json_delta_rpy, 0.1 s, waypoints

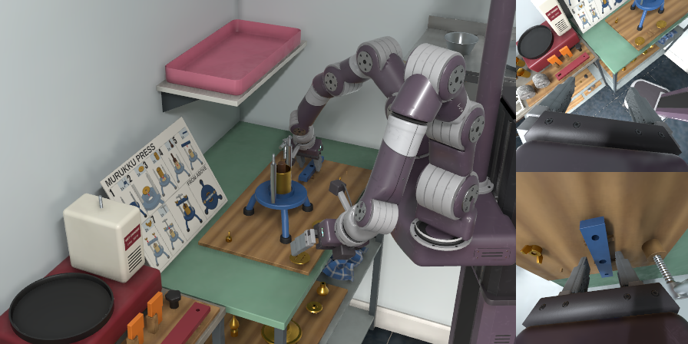R 264 -635 49, -20 -41 -89, 90 -44 0, 48. L 327 240 350, 40 -55 -73, -91 -31 -27, 94. Base. Camera 472 1498 1269, -2 -86 -50, -100 2 0

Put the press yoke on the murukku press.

{"right": {"position": {"x": -2.4, "y": -6.7, "z": -14.3}, "rotation": {"roll": 0.1, "pitch": -0.2, "yaw": 0.3}}, "left": {"position": {"x": 0.3, "y": -0.1, "z": -0.2}}, "base": {"forward": -0.1, "left": 0.0, "turn_left": 0.0}}
